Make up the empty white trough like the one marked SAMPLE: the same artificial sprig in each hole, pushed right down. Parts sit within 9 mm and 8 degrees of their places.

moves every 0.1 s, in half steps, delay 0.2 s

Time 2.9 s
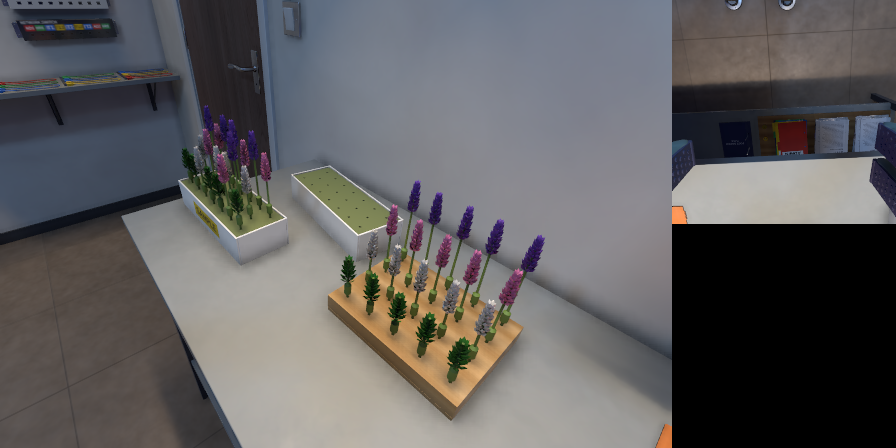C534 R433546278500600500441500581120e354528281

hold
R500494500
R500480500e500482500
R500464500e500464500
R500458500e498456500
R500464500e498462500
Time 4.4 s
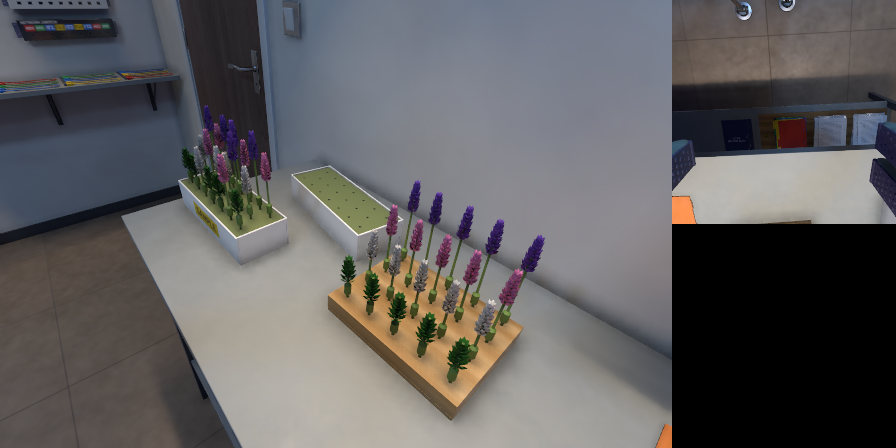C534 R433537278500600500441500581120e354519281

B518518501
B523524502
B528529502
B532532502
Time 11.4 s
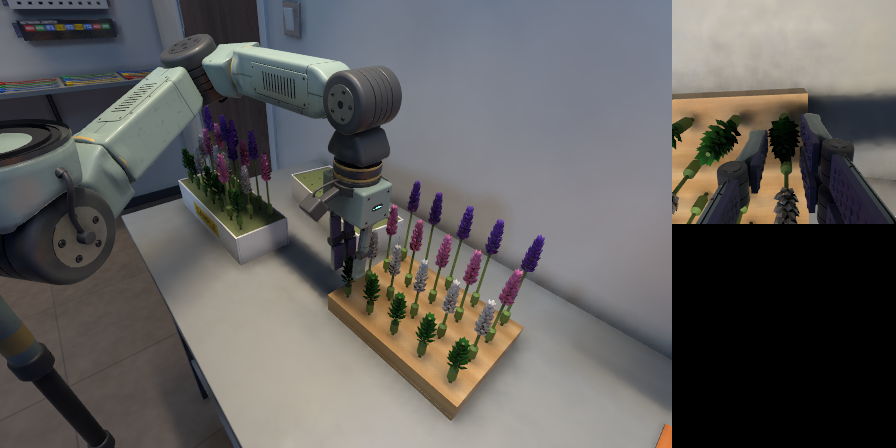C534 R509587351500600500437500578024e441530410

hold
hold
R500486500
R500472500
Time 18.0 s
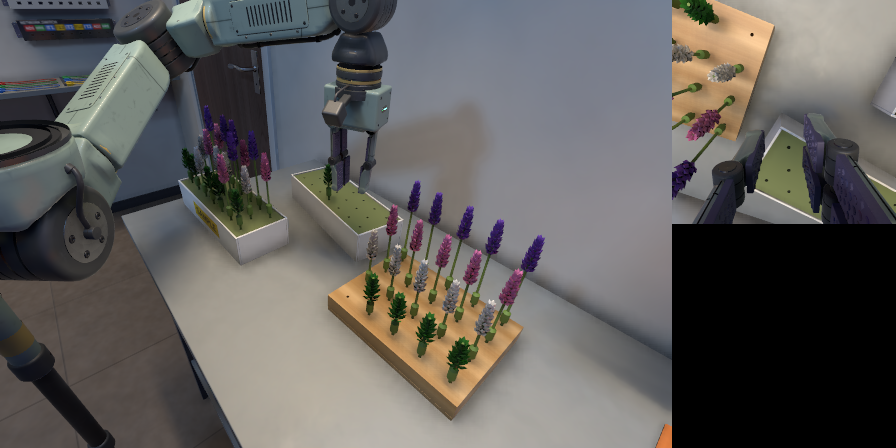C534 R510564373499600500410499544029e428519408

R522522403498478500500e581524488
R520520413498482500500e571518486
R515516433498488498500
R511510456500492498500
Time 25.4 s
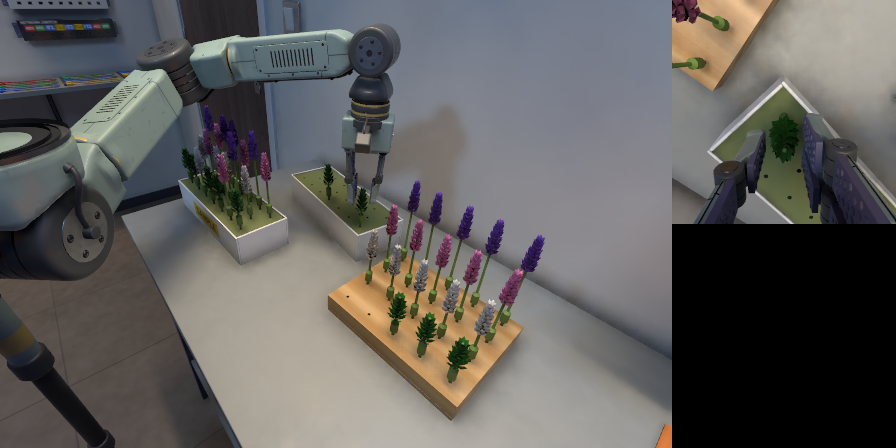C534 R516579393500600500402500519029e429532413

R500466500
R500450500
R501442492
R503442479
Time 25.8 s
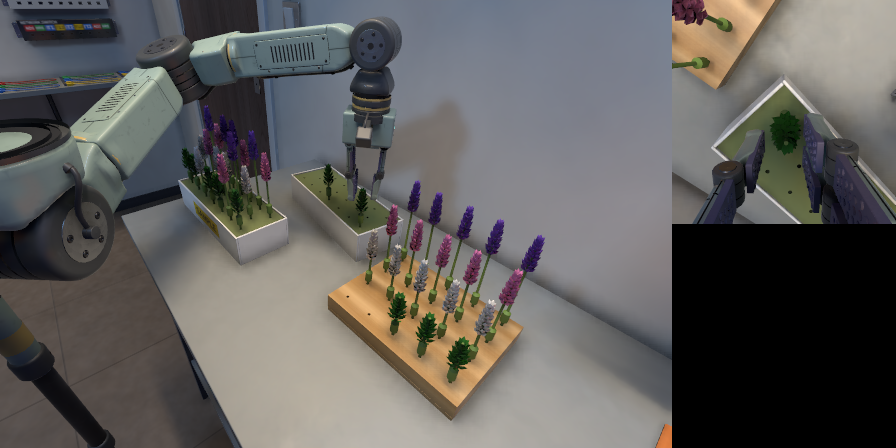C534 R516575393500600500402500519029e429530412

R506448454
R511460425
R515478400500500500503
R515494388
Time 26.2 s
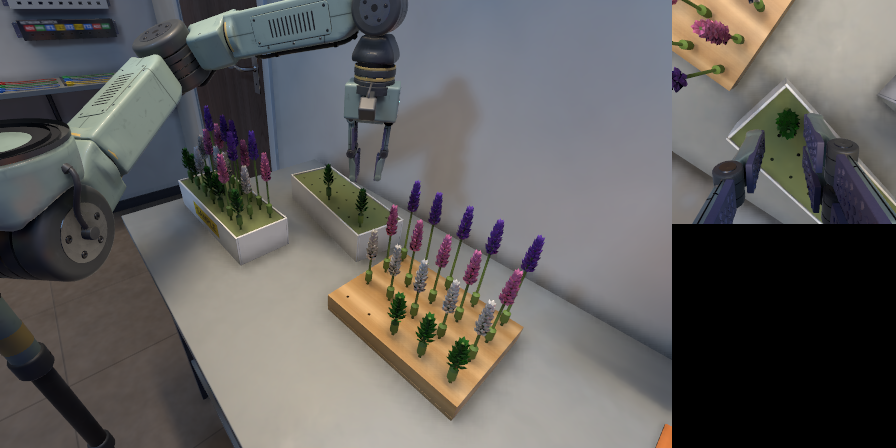C534 R516564388500600500402500519029e431524410

R515508386
R516516384
R517522389e563502479
R517528387e576520479
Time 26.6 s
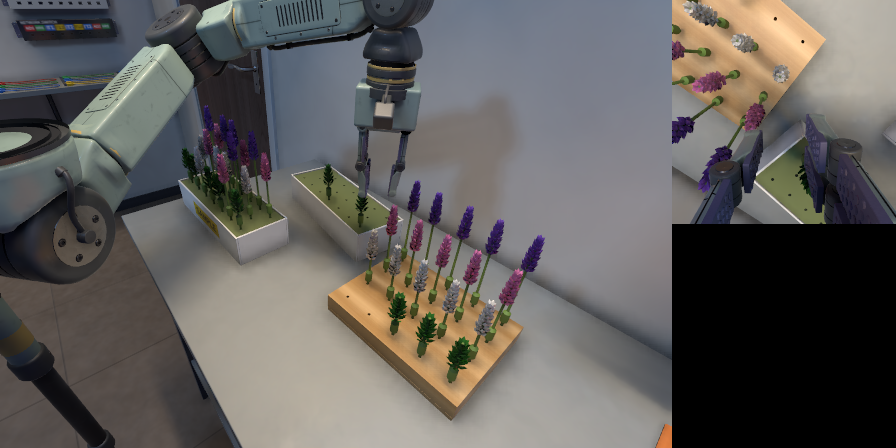C534 R520562366500600501402500519032e441519406

R516530396
R515528408
R512522429
R508514454
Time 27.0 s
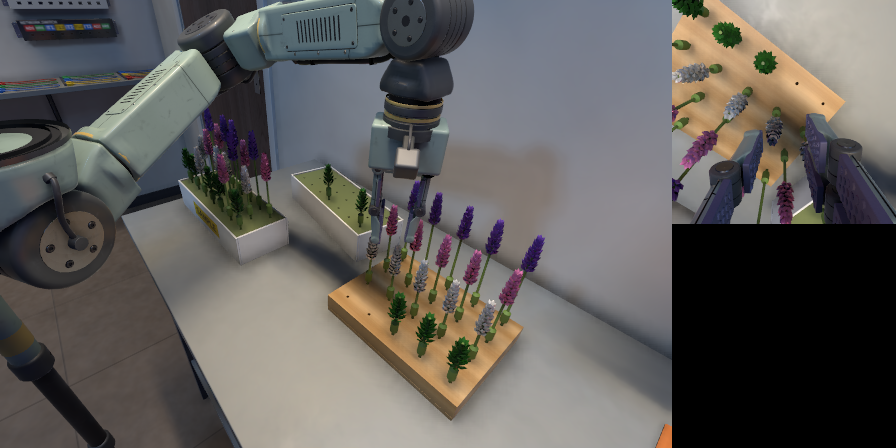C534 R523567344499600501402499519032e455521401

R504508475
hold
hold
hold
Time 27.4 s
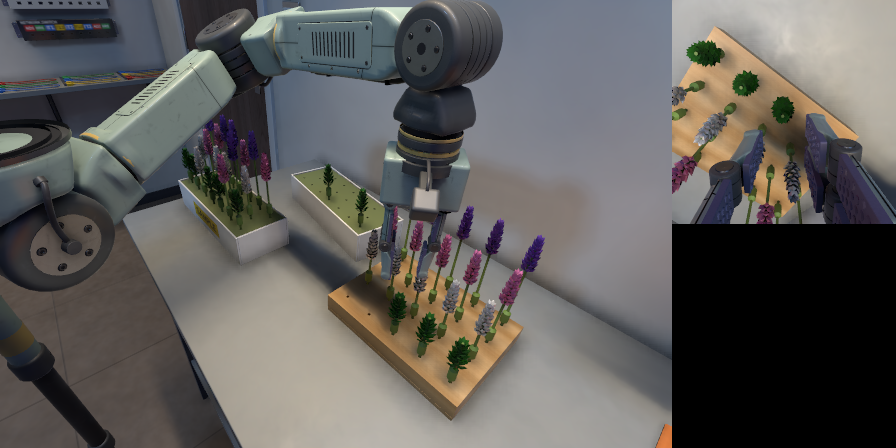C534 R525570333500600501402500519032e463520396

hold
R502508500
R502518500
R502536500
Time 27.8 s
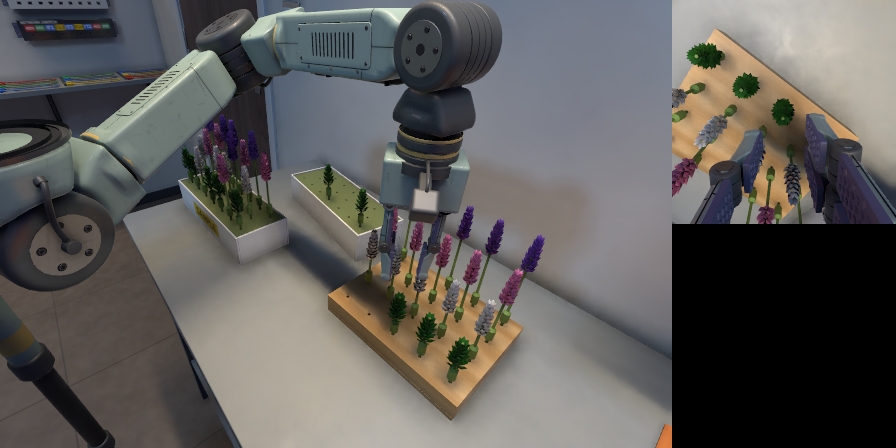C534 R525570332500600500402500519032e462520397

R500550500
R500558500
R500556500
R500542500
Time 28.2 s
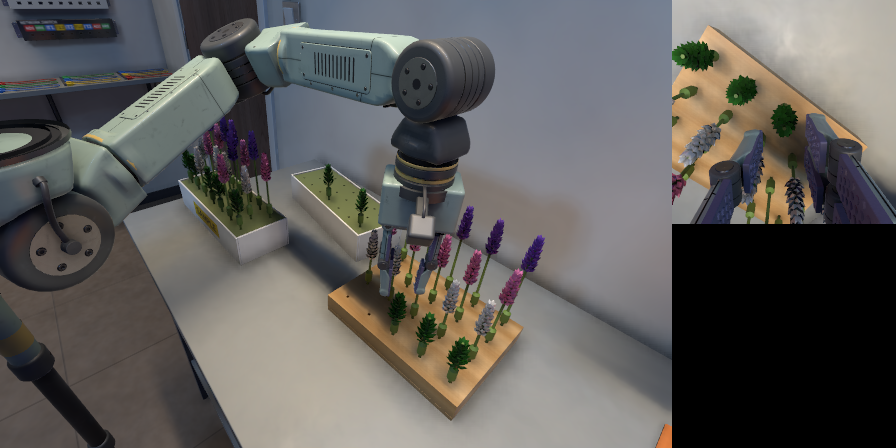C534 R525579332500600500402500519032e463523398

R500528500
R500512500
hold
hold
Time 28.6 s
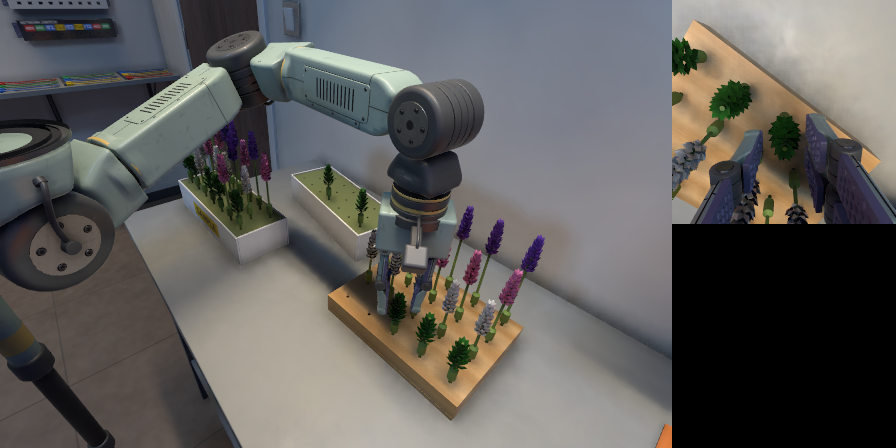C534 R525586332500600500402500519032e464527399

R500500500500500500484
hold
hold
hold
hold
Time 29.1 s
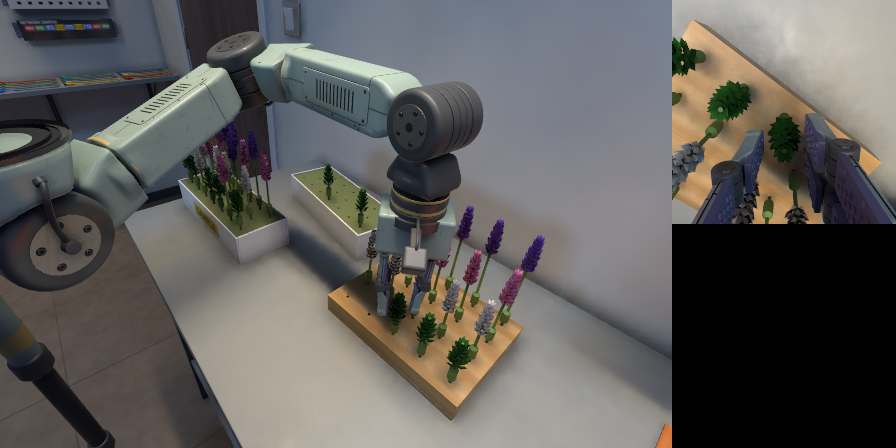C534 R525587332500600500402500519030e464527399

hold
hold
hold
R500498500500500500495
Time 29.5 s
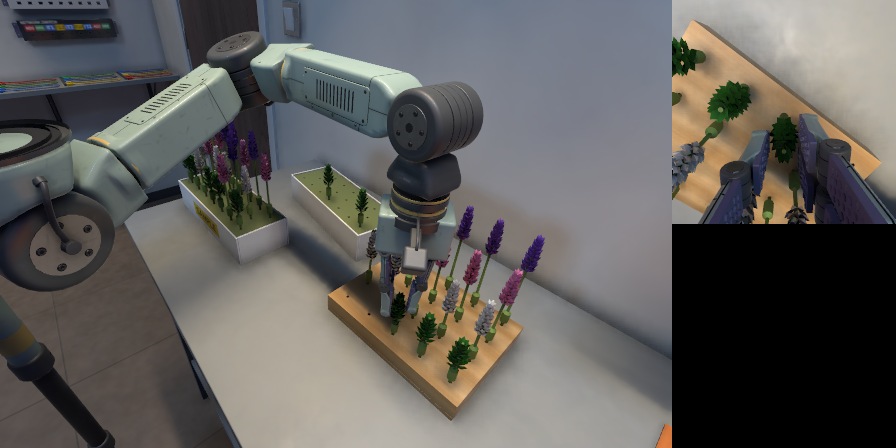C534 R525587332500600500402500519021e464527399

hold
R500500500
hold
hold
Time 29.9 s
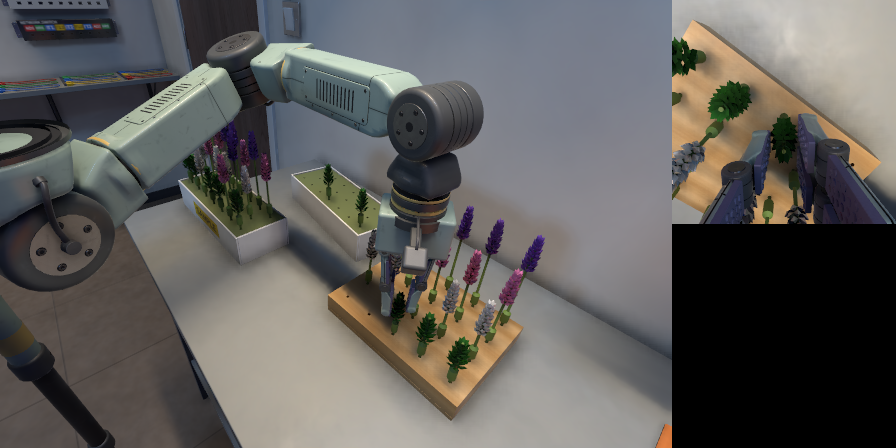C534 R525586332500600500402500519020e464527399

hold
R500488500
R500472500
R500456500
R498448500
R493442507500498500500
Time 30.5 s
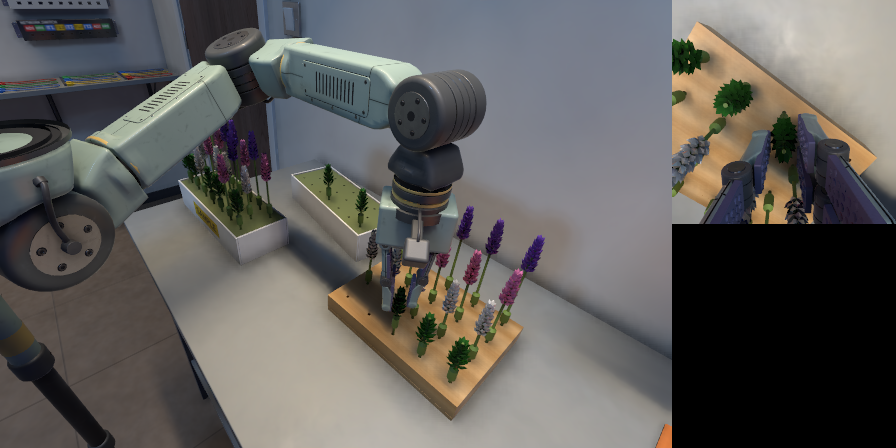C534 R525583332500600500402500519020e464526398

R487438517500496500500
R476442535500494500500
R467446554500492500500
R458458576500490500500
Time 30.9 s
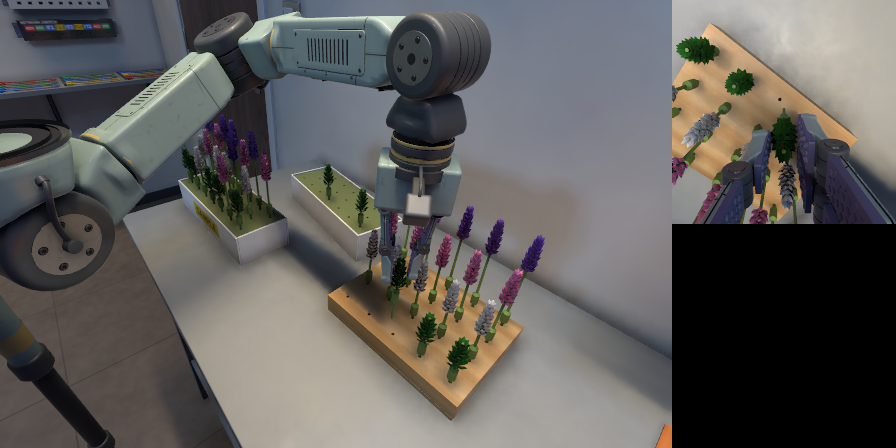C534 R523571334500600500401500517020e461521398

R453468589500490502500
R452480598500488502500
R454488599500486502500
R457494603500486502500
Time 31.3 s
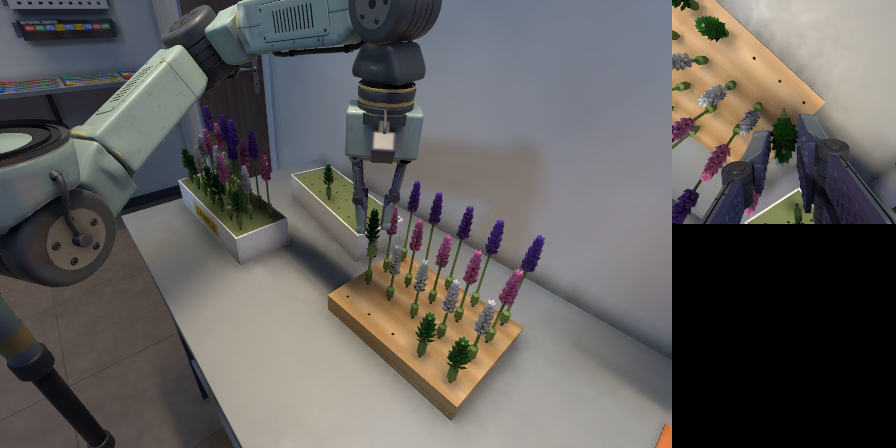C534 R514562350500600500401501511020e447520404

R459498602500486502500
R463500602502484500500
R463502606502484500500
R463504606502484500500
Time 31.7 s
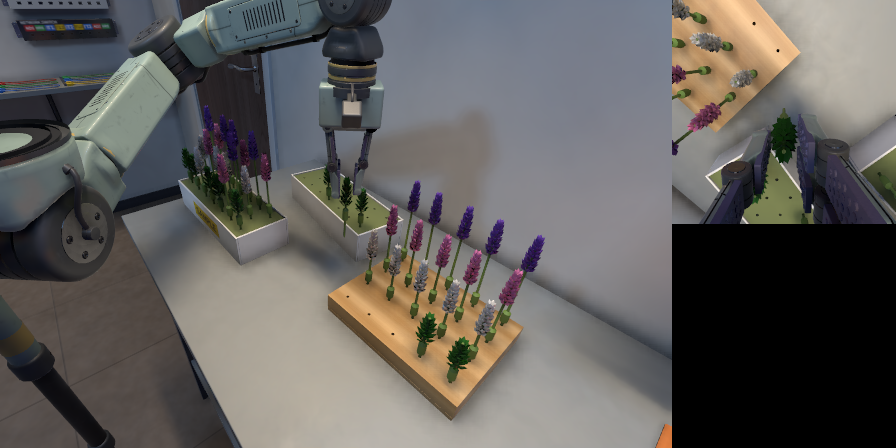C534 R505561371500600499400500500020e429524410

R465506605500484502500e436508503
R465506605500484502500e432484492
R465506605502484500500e439482488
R465506605502484500500e450498494
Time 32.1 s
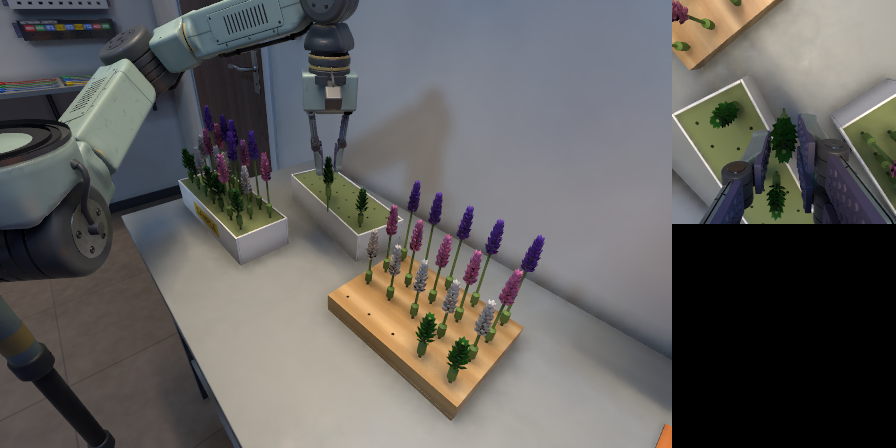C534 R499562390500600499400500490020e415528412

R468508607502486500500
R470508607500486500500
R472508606502486500500
R474508608502488500500
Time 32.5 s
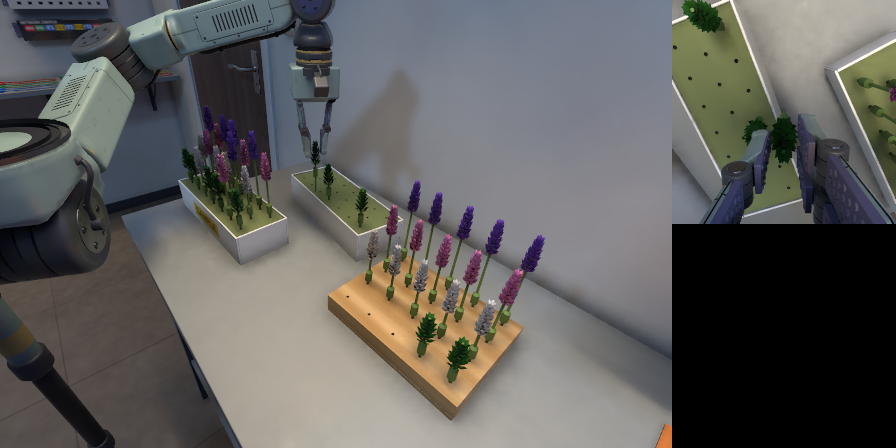C534 R491563415500600499402500478020e404527411

R475508604502490500500
R478508595502492500500
R483508578502494502500
R489504555502496502500
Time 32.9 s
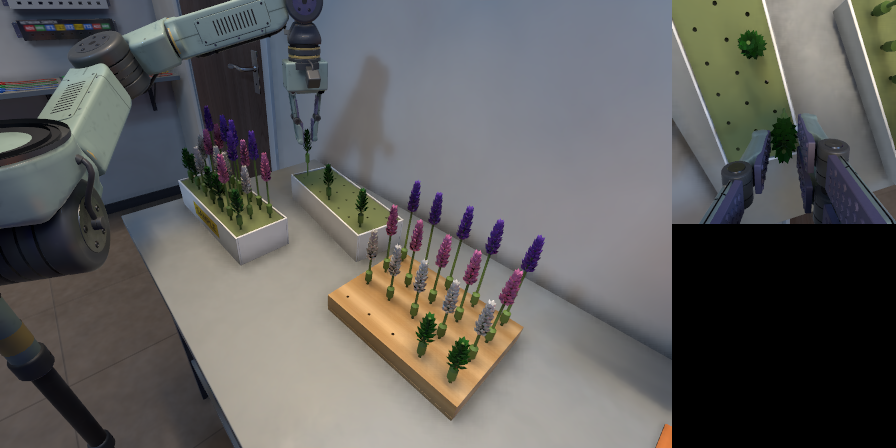C534 R485565436500600499405500470020e402530411

R494502534
hold
R501500504
hold
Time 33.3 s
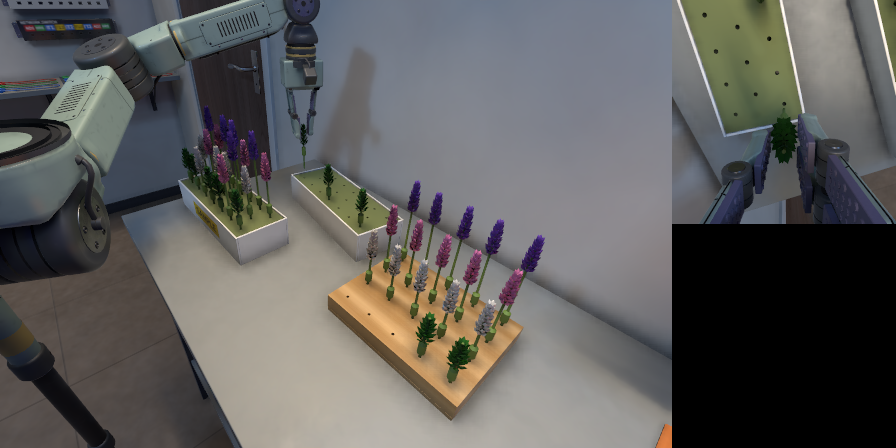C534 R482566447500600500405500468020e403531412

hold
R500512498e493498497
R499522496e489496496
R499528496e489494496
R502526498e491496497
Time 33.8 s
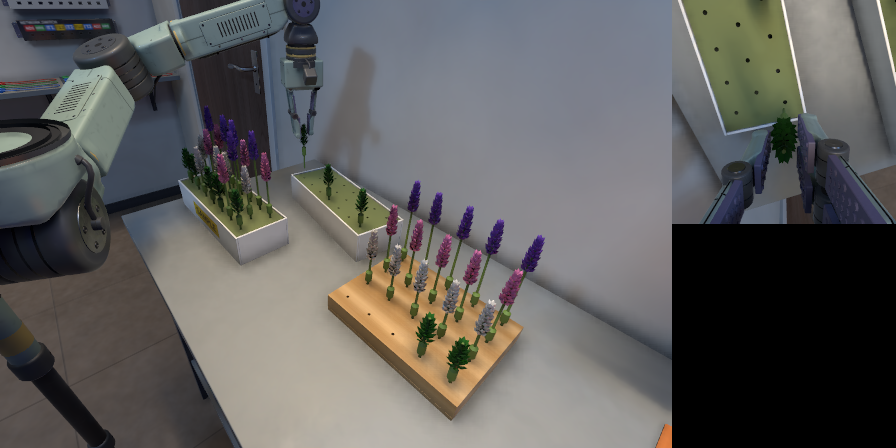C534 R482567447500600500405500468020e403531412

R502524500e494500499
R500520500
hold
R500504500
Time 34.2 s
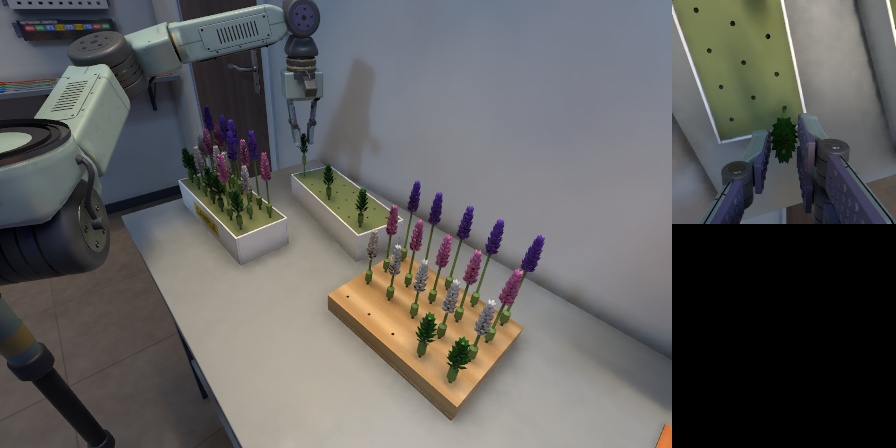C534 R483572446500600500405500468020e401530411

hold
hold
R500514500
R500524500
R500528500
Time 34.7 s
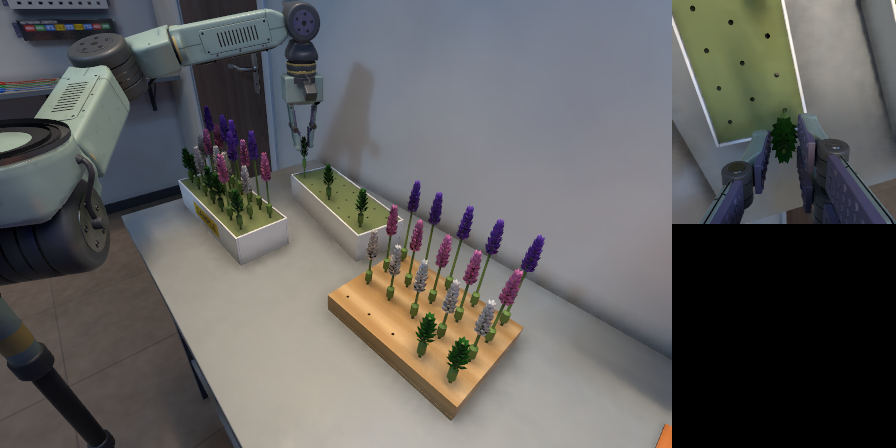C534 R482574446500600500405500468020e401531411

R500520500
R500512500
hold
hold
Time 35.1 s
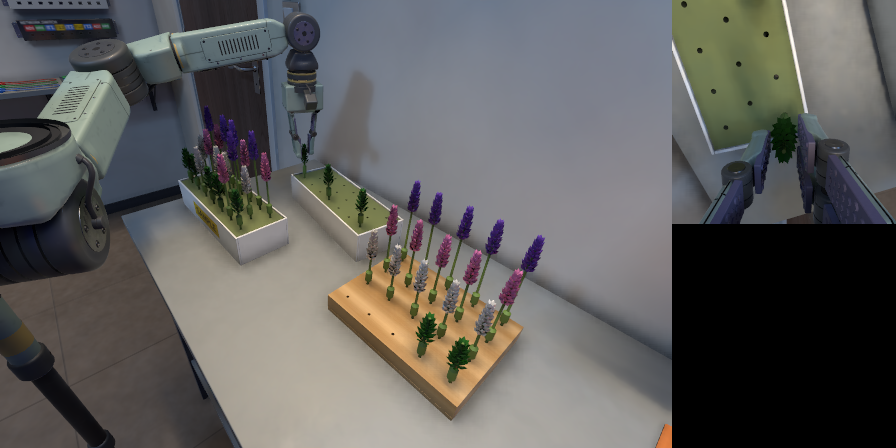C534 R483579446500600500405500468020e400533412

R500502500500498500510
R500502500500498500509
hold
hold
